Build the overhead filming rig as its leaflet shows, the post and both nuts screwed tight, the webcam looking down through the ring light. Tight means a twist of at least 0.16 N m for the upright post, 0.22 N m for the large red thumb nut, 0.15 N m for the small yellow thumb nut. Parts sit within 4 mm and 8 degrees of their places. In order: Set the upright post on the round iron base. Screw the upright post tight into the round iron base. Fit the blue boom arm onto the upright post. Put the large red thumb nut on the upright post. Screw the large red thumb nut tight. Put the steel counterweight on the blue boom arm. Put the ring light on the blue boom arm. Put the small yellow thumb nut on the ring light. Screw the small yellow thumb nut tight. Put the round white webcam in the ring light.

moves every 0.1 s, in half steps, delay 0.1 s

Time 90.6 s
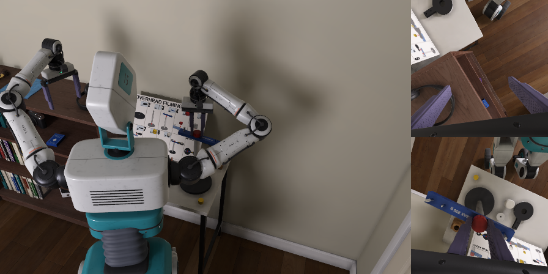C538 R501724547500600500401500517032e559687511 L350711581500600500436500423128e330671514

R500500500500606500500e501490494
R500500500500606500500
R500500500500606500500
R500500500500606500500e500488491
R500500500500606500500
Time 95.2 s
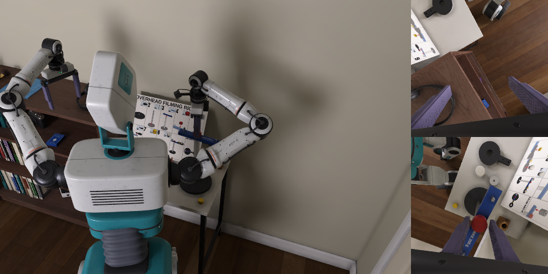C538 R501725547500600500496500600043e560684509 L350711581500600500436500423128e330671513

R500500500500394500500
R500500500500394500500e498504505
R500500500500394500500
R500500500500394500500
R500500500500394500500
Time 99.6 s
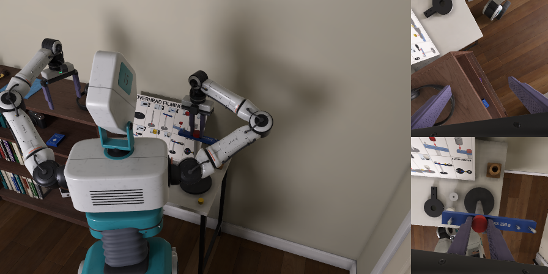C538 R501725547500600500588500453033e559679505 L350711581500600500436500423128e330671513

R500500500502608501500
R500500500502608501500
R499500502500606500500
R500500500500606500500e497484488
R500500500502598501511
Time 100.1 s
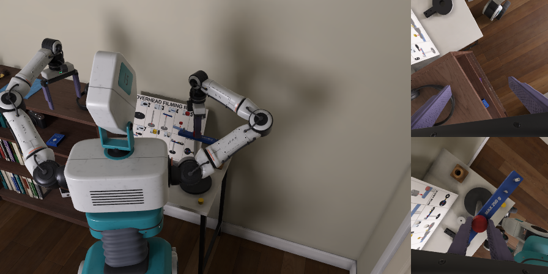C538 R501725547500600500506500400033e559676503 L350711581500600500436500423128e330671514

R500500500500560500500
R500500500500522500500
R500500500
hold
hold
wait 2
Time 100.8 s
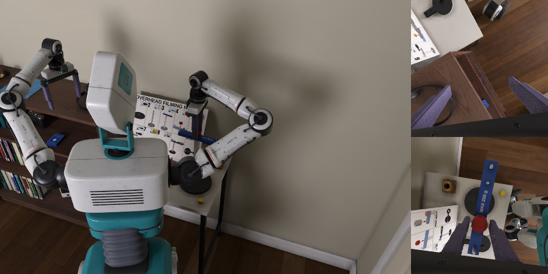C538 R501725547500600500469500405044e558674501 L350711581500600500436500423128e330671514

R500500500500456500500
R500500500500412500500
R500500500500400500500e501508507
R500500500500400500500
R500500500500398500500
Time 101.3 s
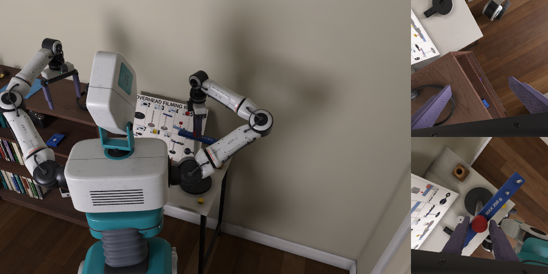C538 R501725547500600500520500402044e559676503 L350711581500600500436500423128e330671514

R500500500500398500500
R500500500502400501500e502510505
R500500500502400501500
R500500500500400500500
R500500500500398500500e499506506
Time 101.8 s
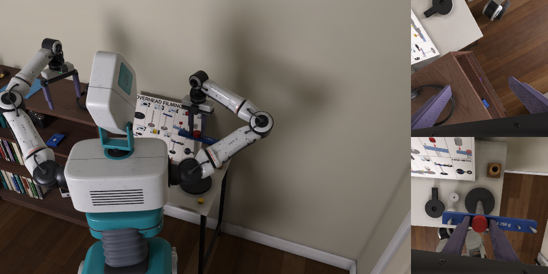C538 R501725547500600500595500470044e559679505 L350711581500600500436500423128e330671513

R500500500500398500500
R500500500500400500500
R500500500500400500500
R500500500500398500500e500506504
R500500500500398500500
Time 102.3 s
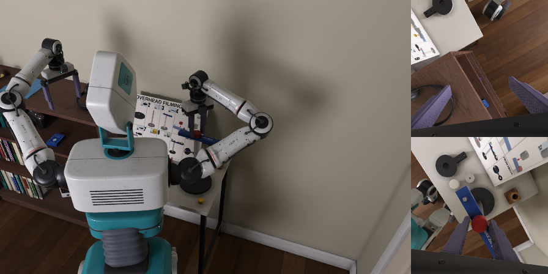C538 R501725547500600500579500562044e560682507 L350711581500600500436500423128e330671513

R500500500500400500500
R500502500500400500500
R500500500500400500500e501506503
R500500500500400500500
R500500500500406500500
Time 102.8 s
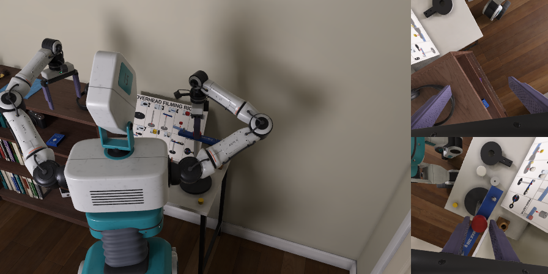C538 R501725547500600500503500600044e560684509 L350711581500600500436500423128e330671513

R500500500500442500500
R500500500500480500500
hold
R500500500500500500460
R500500500500500500460
R500500500500500500460
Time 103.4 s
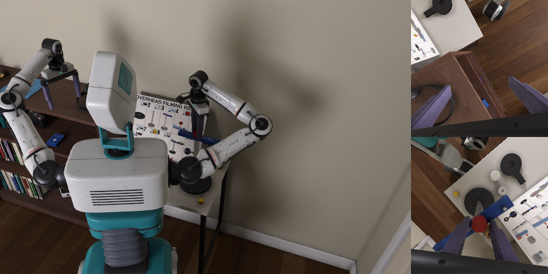C538 R501725547500600500459500591044e560685510 L350711581500600500436500423128e330671513

R500500500500502500467
hold
R500500500500500500500
hold
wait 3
R500500500500542500500
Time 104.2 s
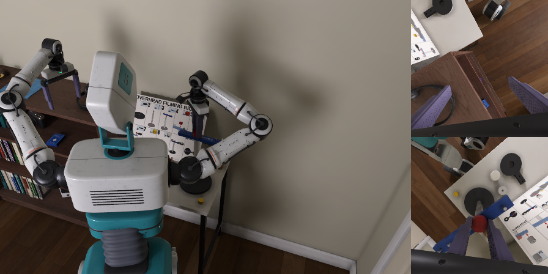C538 R501725547500600500459500591033e560685510 L350711581500600500436500423128e330671513

R500500500500584500500e499488493
R500500500500596500500
R500500500500596500500
R500500500500598500500
R500500500500598500500e500488491
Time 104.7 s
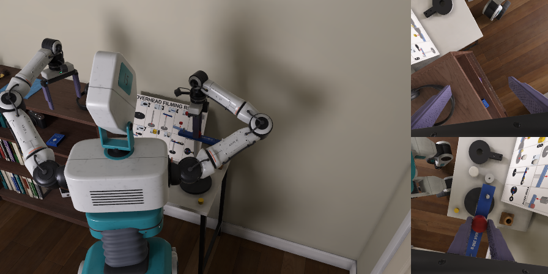C538 R501725547500600500526500597033e560684508 L350711581500600500436500423128e330671513

R500500500500598500500
R500500500500598500500
R500500500500598500500
R500500500500598500500e500488491
R500500500500598500500
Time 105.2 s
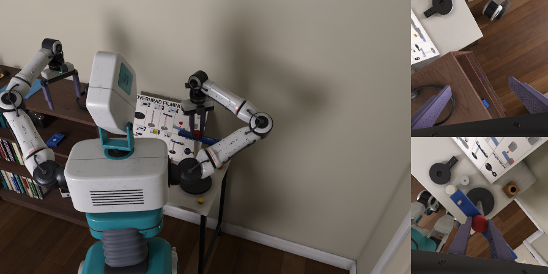C538 R501725547500600500593500536033e560681507 L350711581500600500436500423128e330671514

R500500500500598500500
R500500500500598500500e500488491
R500500500500596500500
R500500500500590500500
R500500500500580500500
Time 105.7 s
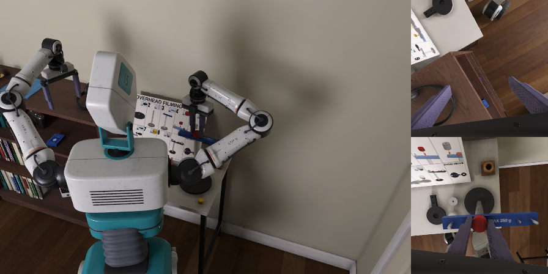C538 R501725547500600500580500440033e559678505 L350711581500600500436500423128e330671514

R500500500500568500500
R500500500500558500500e499490493
R500500500500546500500
R500500500500534500500
R502500501500520500500
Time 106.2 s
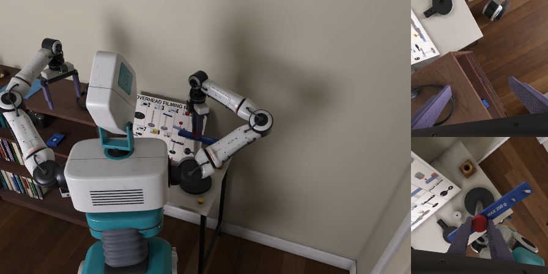C538 R501725547500600500541500409033e559676503 L350711581500600500436500423128e330671513

hold
hold
R500500500
R500500500500504500515
hold
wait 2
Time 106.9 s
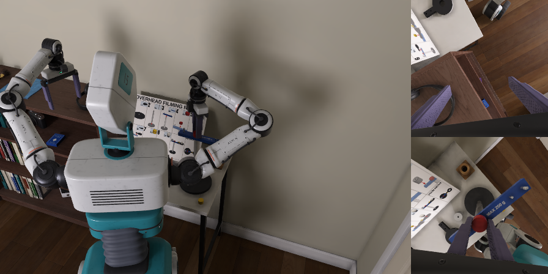C538 R501725547500600500534500406043e559676503 L350711581500600500436500423128e330671514

hold
hold
R500496500 L500496500
R500486500e501484498 L500486500e503482499
R500474500e501470498 L500472500e501466498
R500462500e500460500 L500460500e500458500
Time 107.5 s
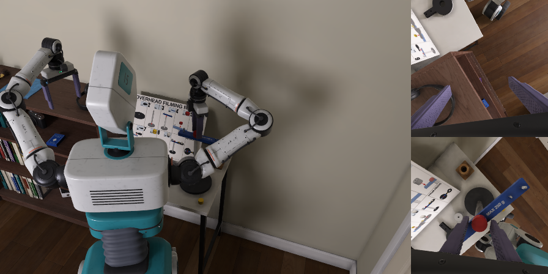C538 R501724547500600500533500406048e559675503 L350710581500600500436500423128e331670513

R500452500e499456502 L500452500e504456502
R500448500e497454501 L500450500e504454502
R500452500e498456499 L500452500e502456501
R500458500e500458500 L500458500e500458500
R500458500e500458500 L500460500e500458500
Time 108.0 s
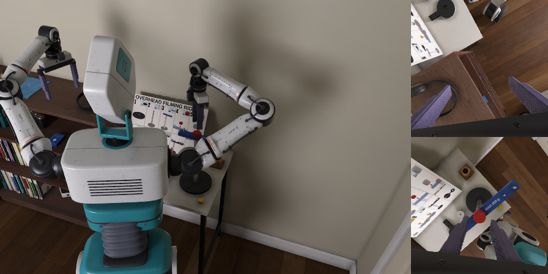C538 R501711547500600500533500406048e559663503 L350697581500600500436500423128e331657513

R500460500e500460500 L500460500e500460500
R500462500e500460500 L500460500e500460500
R500462500e500460500 L500462500e500460500
R500462500e500460500 L500462500e500460500
R500464500e500462500 L500464500e498462499
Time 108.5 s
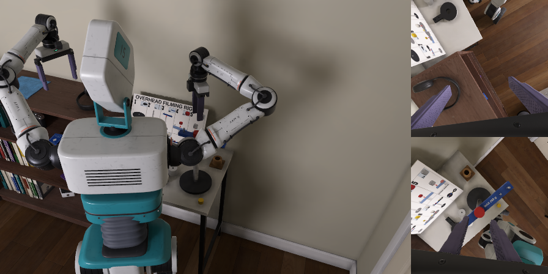C538 R501699547500600500533500406048e559651503 L350685581500600500436500423128e331646513

R500472500e502466501 L500472500e494466499
R500486500e502480501 L500486500e494480499
hold
hold
L500500500
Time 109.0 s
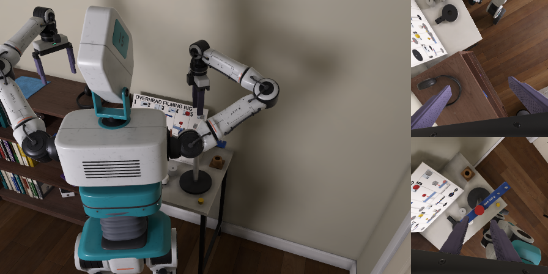C538 R501694547500600500533500406048e559645503 L350680581500600500436500423128e330639513

hold
hold
B500500497
B500500489
R500500500 B500500479
B500500469
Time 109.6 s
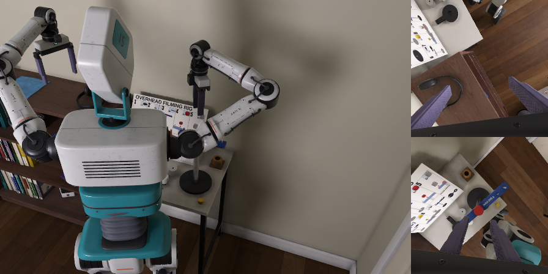C538 R502694546500600500532500405048e560645501 L351680582500600500435500424128e331639515

L502498501 B500500461
R503500499 L502500501 B500500453
L502500501 B500500445
B500500438
B500500432
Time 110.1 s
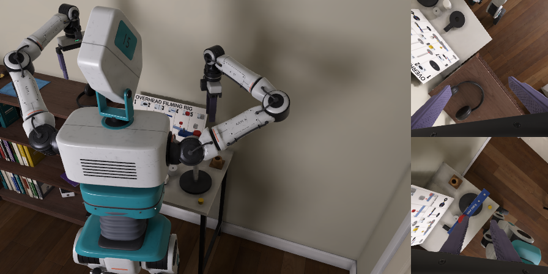C538 R516694534500600500516500401048e565645481 L373680594500600500424500435128e342639531

L502500501 B500500428
R501500498500502500500 B500500424
B500500422
B500500421
B500500421
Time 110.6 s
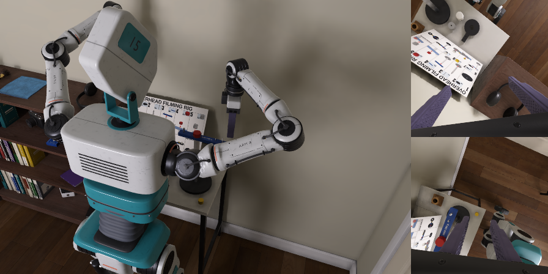C538 R533694512500600500490500400048e567645443 L410680606500600500410500456128e368639554

B500500423
B500500426
B500500429
B500500434
B500500441
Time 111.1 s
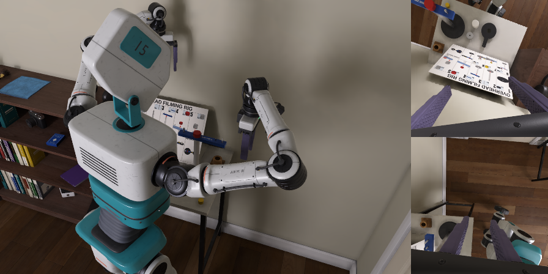C538 R545694481500600500461500408048e558645406 L455680607500600500401500485128e399639570

B500500448
R499500502 B500500455
L498500499 B500500463
L497500501 B500500473
R499498502 B500500483
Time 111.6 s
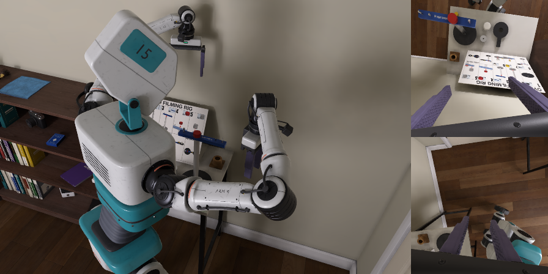C538 R548694458500600500443500418048e546645384 L486680599500600500400500505128e422639575

R498498504500498500500 L497500503 B500500492
R499500502 L497500501
hold
hold
hold
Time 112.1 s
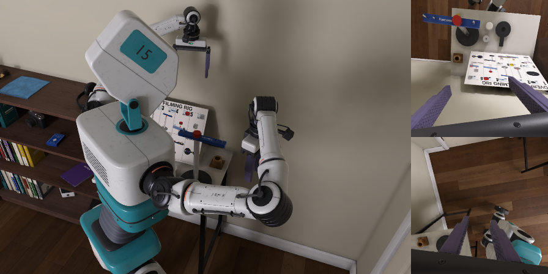C538 R548694453500600500440500420048e544645380 L492680597500600500400500510128e425639576

L490522493497500501460
L479546484496500500460
L469570477496500500460
L463586470496500500500
L465592466496500500500
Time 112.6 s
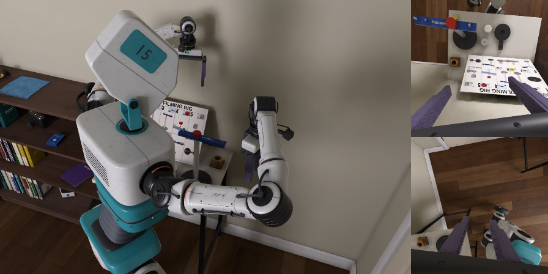C538 R548694453500600500440500420048e544645380 L487691593500600498400500510122e418644579

L465594465495500502460e451536517
L468594464493498501478e455534513
L469594462
L465594465496498500500
L464594468496496500500
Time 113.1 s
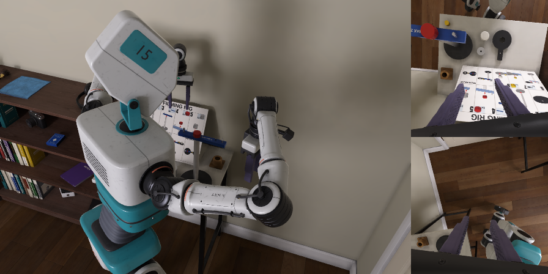C538 R548694453500600500440500420048e544645380 L477718583499600495400500509068e404654584

L460594471496496500500
L460594473496498500500e462536502
L462596472494498499500e467532500
L467596472494496499500
L471596472496496500500
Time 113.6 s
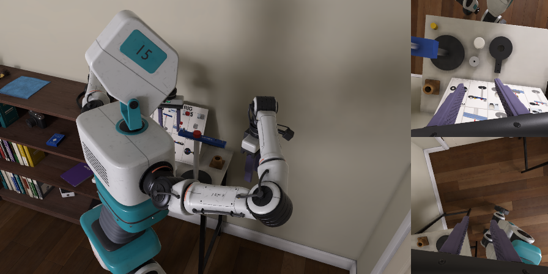C538 R548694453500600500440500420048e544645380 L467745575500600490400500505068e393665586

L481598469497494501500
L495598467497494501500
L511598466498494499500e540522509
L526594468500492500500
L536586468501490498500
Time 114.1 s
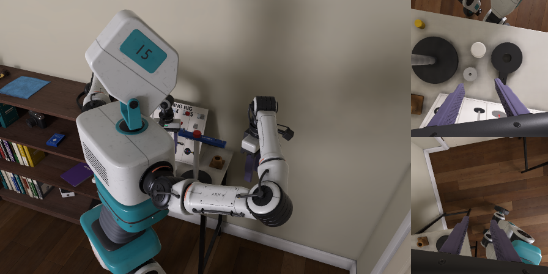C538 R548694453500600500440500420048e544645380 L465772566499599488400499500068e396673587

L533570475
L522548486501496498500
L511524494
hold
hold
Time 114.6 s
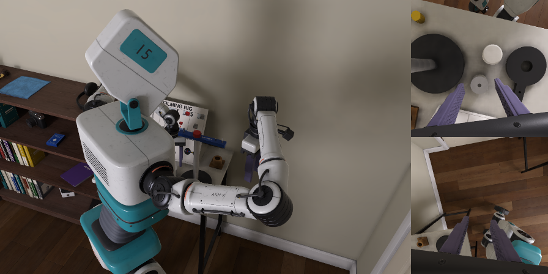C538 R548694453500600500440500420048e544645380 L471786562500599488400500495068e409680588

hold
hold
L501518503
L502536505
L501542503
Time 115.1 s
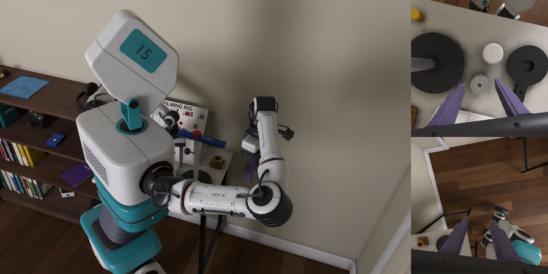C538 R548694453500600500440500420048e544645380 L472789562501599488400500495068e410681588

L500540500
L500532500
L499524502e512508499
L500514500e509500500
hold
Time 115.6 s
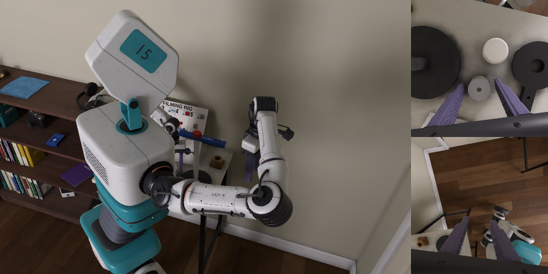C538 R548694453500600500440500420048e544645380 L471797562501599488400500495068e413685587

hold
L500500500500500500460
L500500500500500500460
L500500500500500500460
L500500500500500500460
L500500500500500500490
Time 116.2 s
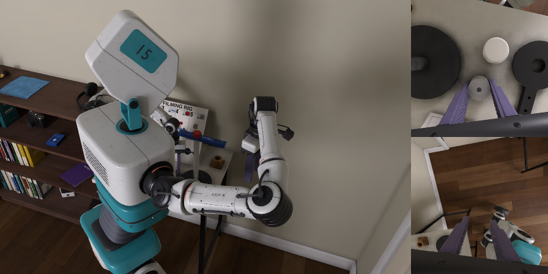C538 R548694453500600500440500420048e544645380 L472798562501599488400500495043e414685587

L500500500500500500490
L500500500500500500490
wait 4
L500480500
L497460501
L487442505500496500500
L473430507500492500500
L464416512500486500500
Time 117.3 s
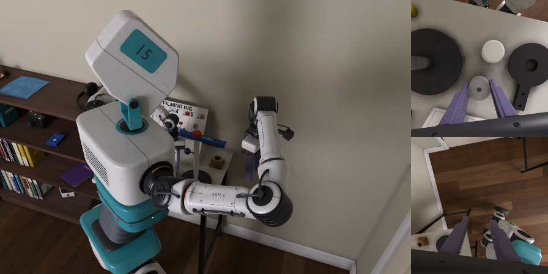C538 R548694453500600500440500420048e544645380 L471792563501599488400500495043e409682588

L461406513499480502500
L471398511499476502500
L486392507500474500500
L502390501500472500500e467468490
L512390497499472502500e487466494
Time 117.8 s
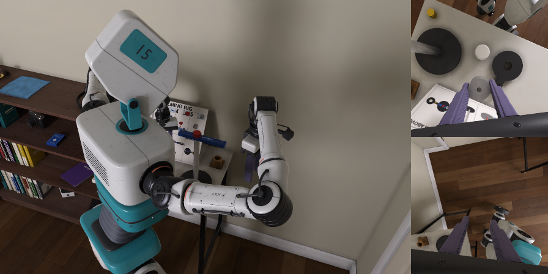C538 R548694453500600500440500420048e544645380 L462764566503599489403501475043e390673586

L520392496499472502500e502466496
L526394492500470500500e508464497
L527394488500470500500e514462498
L529394485500470500500e523458497
L533396480500470500500e530454496
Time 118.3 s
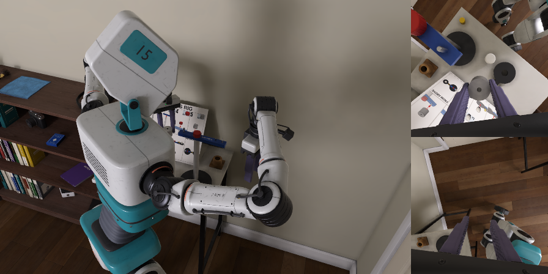C538 R548694453500600500440500420048e544645380 L467735564506599490414500449043e389664584

L535402476500468500500e536452494
L539416472500464500500e538452493
L542434471498460499500e541456492
L543460473498460499500e541464492
L541484477501462498500e539472491
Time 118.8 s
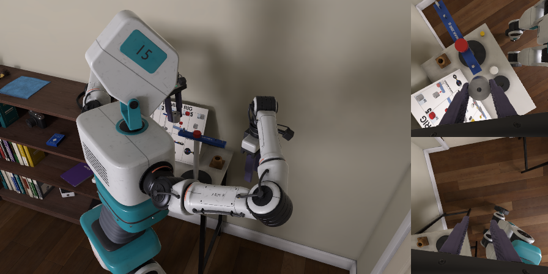C538 R548694453500600500440500420048e544645380 L477711557509599492436500423043e399651583

L536506479501466498500e536482494
L529520485500472500500e529492498
L517532492500484500500e517502501
L506534496e505508502
L501520498498498499500
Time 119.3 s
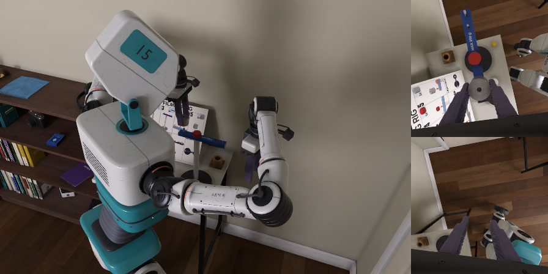C538 R548694453500600500440500420048e544645380 L486713552510599495460500409043e408647582

hold
hold
hold
L499500502
L499504502
L499504502
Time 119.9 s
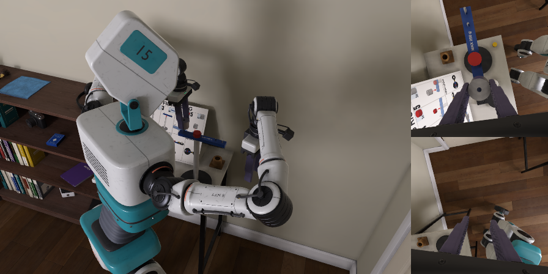C538 R548694453500600500440500420048e544645380 L486717552511599495460499408043e408648582

L500504500
L498504499
L498504499
L500506500
L500506500
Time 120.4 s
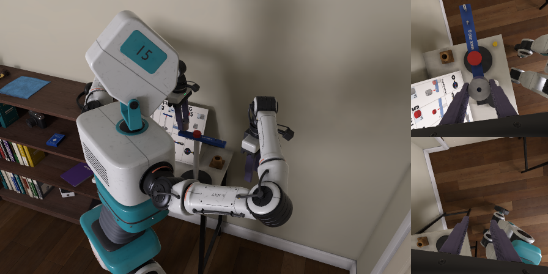C538 R548694453500600500440500420048e544645380 L486718553511599495460499408043e408649582

L500502500
hold
hold
L500504500
L500510500
L498512499
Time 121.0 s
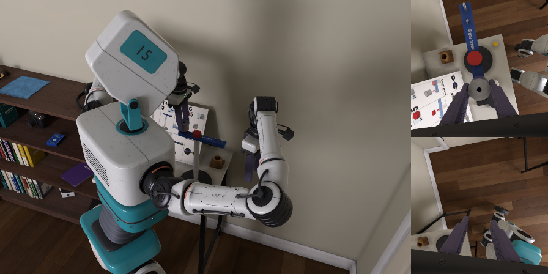C538 R548694453500600500440500420048e544645380 L486720553511599495460499408043e409649583

L500512500
L500512500
L500512500
hold
hold
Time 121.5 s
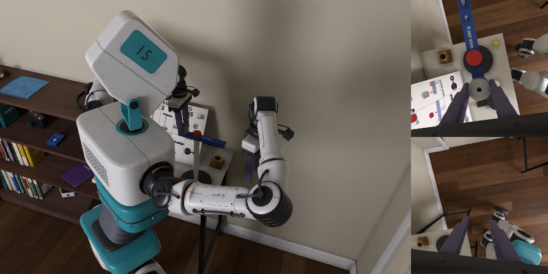C538 R548694453500600500440500420048e544645380 L486724553511599495460499408043e409651583

hold
L500502500500500500514
hold
hold
hold
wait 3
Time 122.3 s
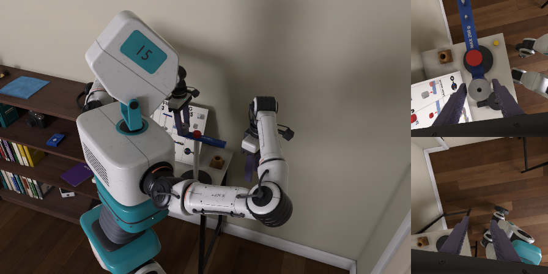C538 R548694453500600500440500420048e544645380 L486724553511599495460500408057e409651583

hold
L500476500
L498454499500500500492
L497448501502502501500
L491456505503506503500e497478492
L482466511502516505500
